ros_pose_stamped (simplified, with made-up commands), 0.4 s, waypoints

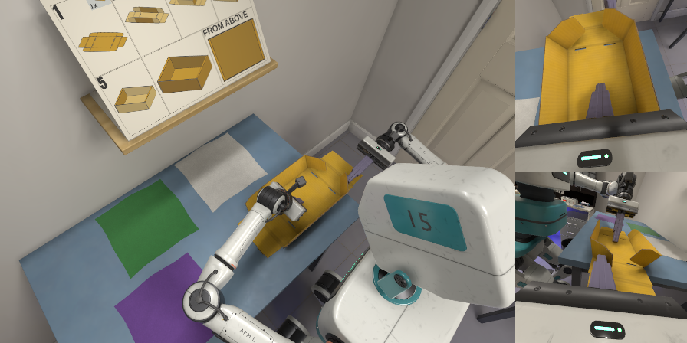R 326 -325 36, 9 96 -26, 99 -7 7, 0. L 399 -137 19, -5 -58 -81, -100 9 -1, 0. Base. Camera 183 332 969, 36 -41 -84, -73 -69 2
right_pose: {position: {x: 0.3259, y: -0.3252, z: 0.0361}, orientation: {x: -0.566, y: -0.557, z: -0.463, w: 0.393}}
right_gripper: {position: 0.0000}
left_pose: {position: {x: 0.3986, y: -0.1375, z: 0.0194}, orientation: {x: 0.642, y: -0.702, z: 0.209, w: 0.224}}
left_gripper: {position: 0.0000}
base: {forward: 0.0000, left: 0.0000, turn_left: 0.000}

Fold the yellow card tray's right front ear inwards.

right_pose: {position: {x: 0.3462, y: -0.3045, z: 0.0419}, orientation: {x: -0.601, y: -0.553, z: -0.429, w: 0.386}}
left_pose: {position: {x: 0.4001, y: -0.1365, z: 0.0126}, orientation: {x: 0.644, y: -0.703, z: 0.206, w: 0.220}}
base: {forward: -0.0002, left: 0.0000, turn_left: 0.000}
